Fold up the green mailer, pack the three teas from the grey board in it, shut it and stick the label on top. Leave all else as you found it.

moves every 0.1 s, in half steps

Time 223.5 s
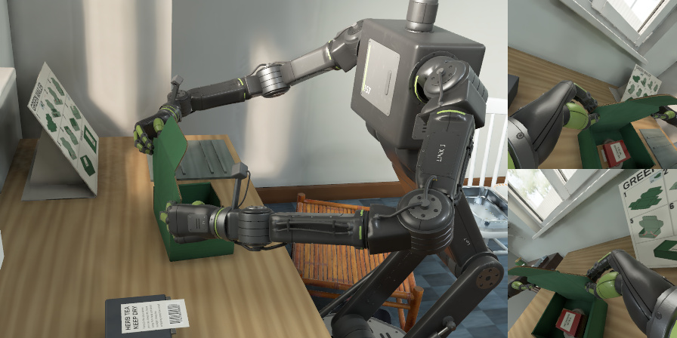C525 R445642576530534411405500468001t515538625i524553626m507554626r490540566l479539560e522616655 L471643501469535589594500533000t515462625i524447626m506446626r490460566l479461560e582613450

Rt500507497i499494498m499498498r500500499l500500499 Lt500493497i499503498m500502498r500500499l500500499
Rt501513495i498491497m499495497r500500497l501500497 Lt501486494i498505497m499505496r500500497l500500497
Rt502517493i498490496m499493496 Lt502482493i498507497m499507496l501500497
Rr500500497l501501497 Lt502484494r500500497
Rm500494497r500500497l501501497 Lr500500497l501499497
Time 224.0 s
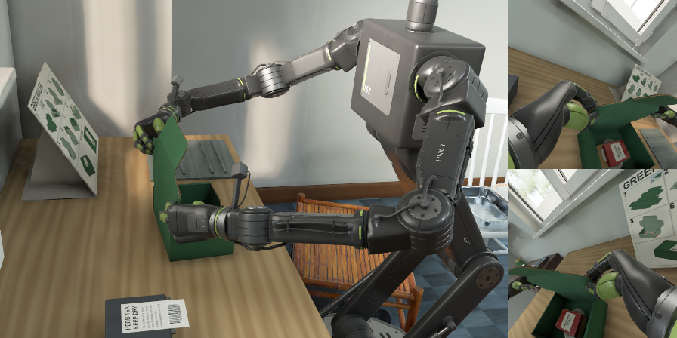C525 R445642576530534411405500468000t515539624i525551626m506553624r490540563l479539557e522616655 L471643501469535589594500533000t515459624i524447625m506446625r490460563l479461557e582613450

Rt501516494i497491496 Li498508497
Rr500500497l500500498 Lr500500497l500500498
Rr500500497l500500498 Lr500500497l500500498
hold
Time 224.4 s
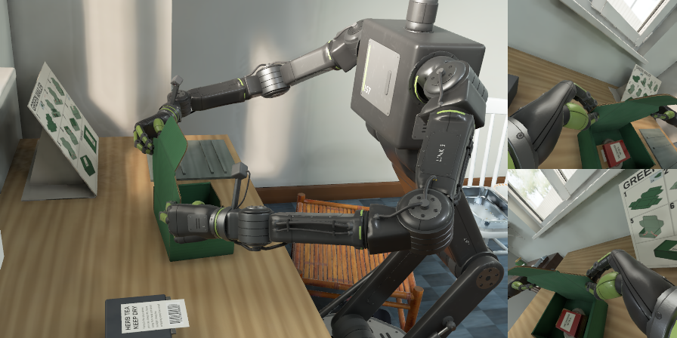C525 R445643576530534411405500468000t515539624i525551625m507553624r490540559l479540553e522616655 L471643501469535589594500533000t515459624i523447625m506446625r490460559l479460554e582613450

R504496503r500501497l500501498 Lr500499497l500499498
hold
hold
Lm500508496r499499499l500499499
Ri497490496r500501499l500501499
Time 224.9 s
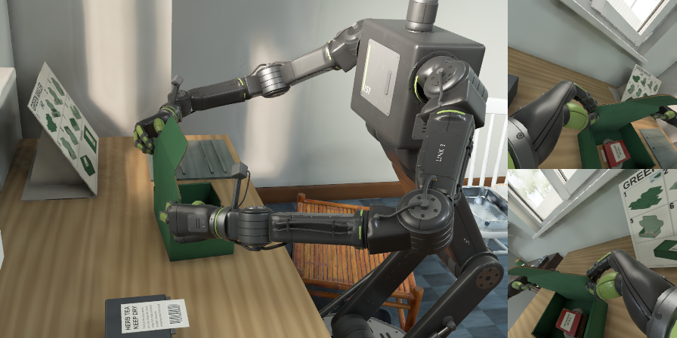C525 R445642576530534411405500468000t515539624i525551625m507553624r490541557l479541552e522616655 L471643501469535589594500533000t515459624i523447625m507446625r490459557l478459552e582613450

R508498503500506500500 L508498501500492500500
R519500505500520500500 L519500507500480500500r500498499
R529500507500532500500m499495498r499502499 L528498515500470502500
R533500506500534500500e534488557 L529498517500466502500e490438474
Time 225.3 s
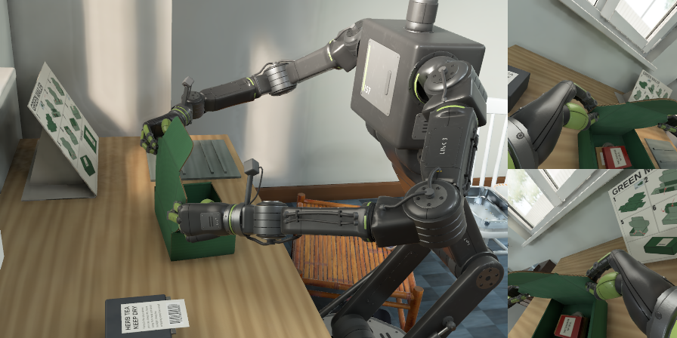C525 R448643577515534407401500484000t515539624i525551625m506554625r490543556l478542551e528616663 L475643503455534582588501548000t515459624i523447625m507445625r490457556l478459551e584607446

R530500501500534500500 L525498519502466500500e482454487
R530500493500534500500 L521500520500466498500e480474496
R531498487498532502500 L518500524500466500500e479496506
R533498484498530500500t503515494m500493496 L515500529500468500500
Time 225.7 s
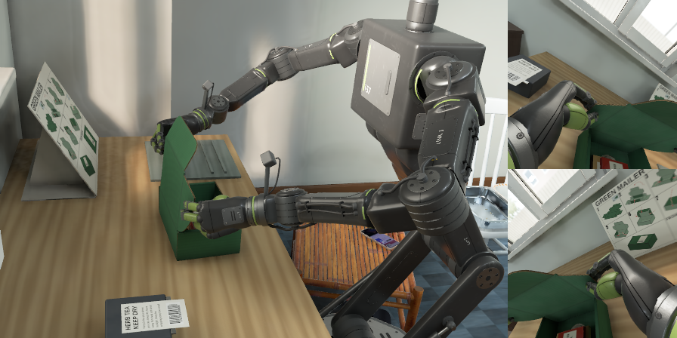C525 R453642577490534406401499510000t514540623i525551625m506554625r490543556l478542551e530606673 L478643504434534567571501570000t514458623i523447625m507445625r490457556l478459551e582600445

R532498481498530500500 L514500535500470500500
R531500477500532500500 L511498541500470500500
R531500473500532498500 L509498542502468500500t503487495
R530500471502532498500t502515495m499494498 L505500541502468500500
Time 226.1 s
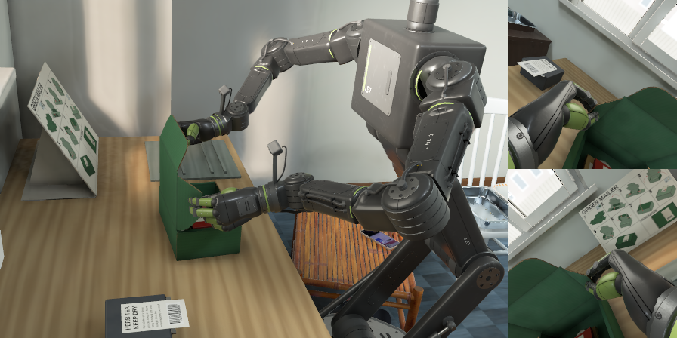C525 R457642576469533411405500532000t516540624i525553626m507553624r490543556l478542551e525600672 L480643508421534551555501584000t516459624i524445626m507446624r490457556l478459551e576606449

R524500470502532500500 L501500541500468500500
R522500467500532500500m499497499e485542457 L497500540500468500500e447542558
R518502467500532500500 L495500538500466500500e450546564
R516502466502532500500 L493502537500466500500t500485494i498510496m499506498e458556574
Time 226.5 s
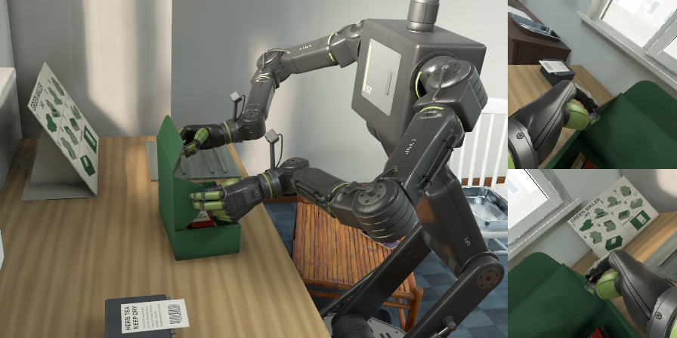C525 R460642571445533423419500558000t517538624i526553626m506552624r490543556l478542551e523607664 L480643515410534526528501596000t517460624i524445626m507447624r490457556l478459551e567615460

R517502464502532500500 L491502537500468500500e469560580
R515502464500530500500 L492502535502470498500e477558581
R515506470500522498500t499517493i495487495 L496506532502476498500e489552571
R522514480500512498500 L507514530502488500500e507546552
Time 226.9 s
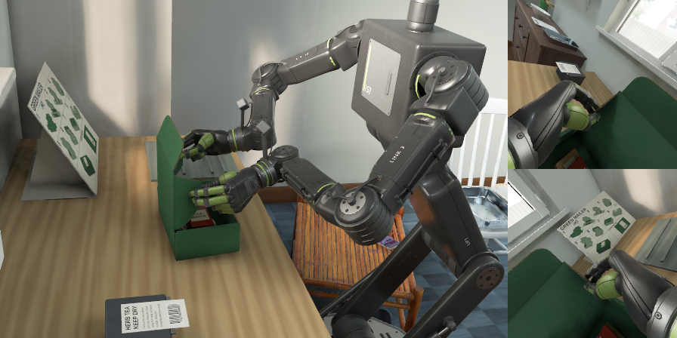C525 R462643568431533436432500573000t517538625i525554626m506553624r490543556l478542551e520614652 L479643518406534507508501600001t517461624i524444626m507446625r490457556l478459551e562626475

R528526489 L518526526500498500500e525542533
R534540494502498498500 L526538523e534542524
R533546498 L527546521e541540520
R527544499500494498500t498515494 L523544518503506496500e542536516
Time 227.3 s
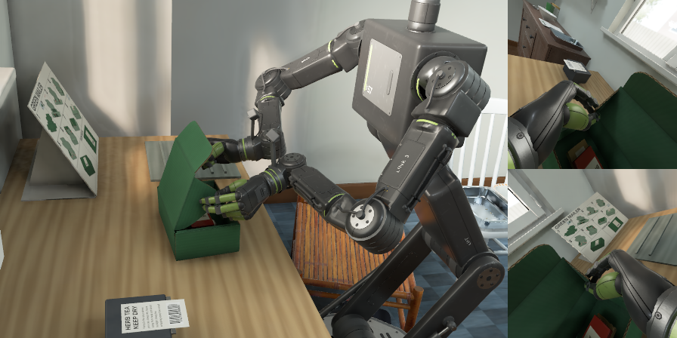C525 R469649570428533439435500576001t517539624i524556627m506554625r490543556l478542551e522619651 L486650521406533504505501600001t517460624i524443626m507445626r490457556l478459551e569635481

R516538501500486498500 L517536509503514496500t498485494i497511496m499508496e541522497
R505524507500474498500 L511524496500526498500
R501514508501472496500 L508512491500528498500
R502508500503482496500 L505508497i498513495
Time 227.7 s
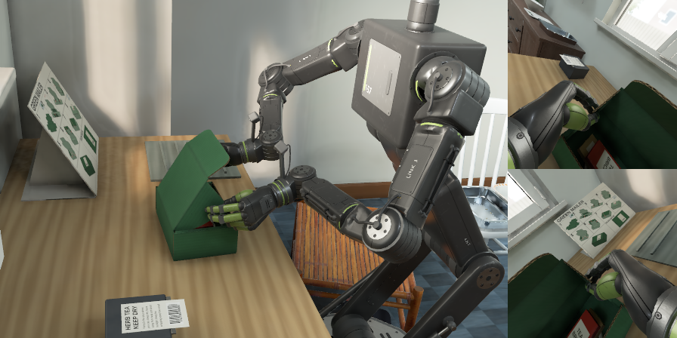C525 R470653572437533430426500567001t514538624i524555627m506554625r490543556l478542551e525617658 L489654520407534516517501598002t514460624i524443626m506445626r490457556l478459551e577636475

hold
R501504492
Rt501516495i496484494 Lt501485495i497511496
Rt501509497i498491497m500497499
R501502492t500501500i500499500m500499500
Rt500498500i500502500m500502500
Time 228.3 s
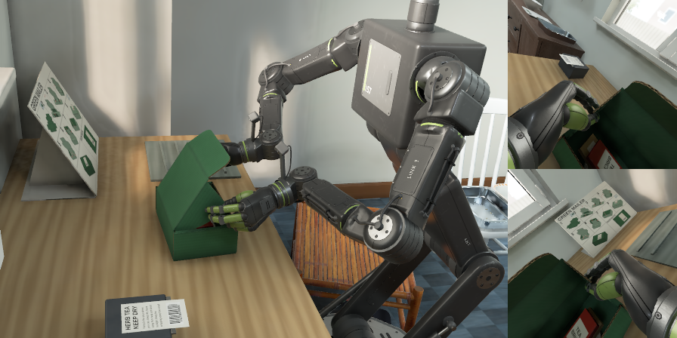C525 R471653572437533429425500566003t514538624i525556627m506555625r490543556l478542551e525616659 L489654520407534516518501598002t515461624i524444626m506445626r490457556l478459551e577635474

R501498492t500496500i500505500m500504500
Rt500491500i499510499m500510500r500499502l500499501
R499496496t500485500i499517498m500515500r500498504l500499504
R508496501t500489500i500518497m500512500r501497505l500499503
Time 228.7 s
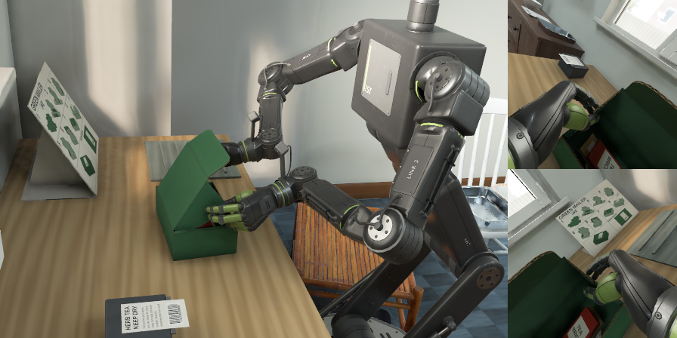C525 R471653571439534429424500565021t514529624i524566626m506564625r490542557l478541552e525616659 L489654520407534517518501598002t515461624i524444626m506445626r490457556l478459551e577635474

R530500512i499506499r500499506l501499505
R542504518t501499500i500498500
R535502520r500500504l500500503 L499502504500504498500
R518500524i500497500l500500502 Lt502485494i497512495
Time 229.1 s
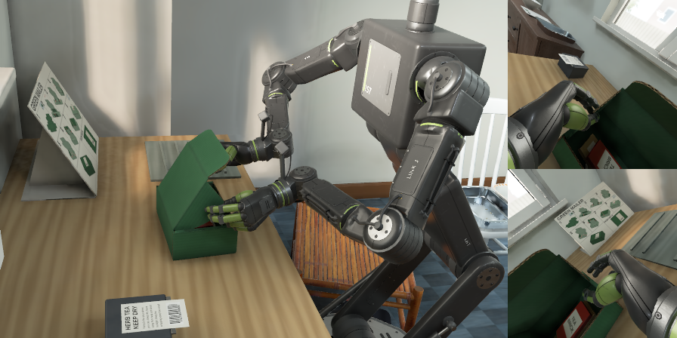C525 R478654575439534429424500565033t515523624i524572625m506571625r490541564l478540557e527616662 L489654520407534517518501598002t515461624i524444626m506445626r490457556l478459551e577635474

R503498531r500500502e508482526
R487494549e509468538
R475488569r500500501l501500501e517456554
R478488565
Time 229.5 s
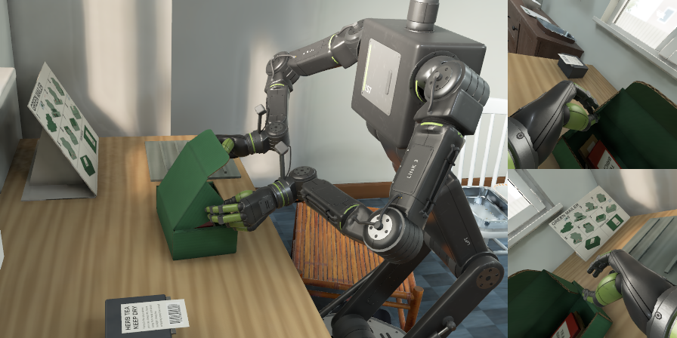C525 R474653587439534429424500565033t515523624i524571625m506571625r490541566l479540559e530610671 L488654520407534517519501598001t515461624i524444626m506445625r490457556l478459551e577635474

R489492537
Rl500499501 L501504504
hold
hold
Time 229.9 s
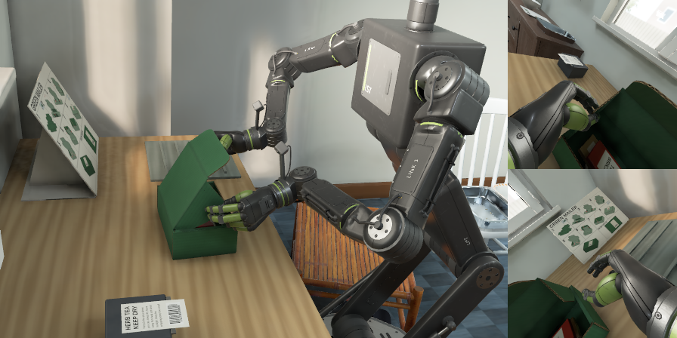C525 R473652590439534428424500565033t515523624i524571625m506571625r490540566l479539560e532608674 L488654520407534517519501598001t515461624i524444626m506445625r490457556l478459551e577635474

hold
R502498498
hold
R501498496
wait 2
R502498500
hold
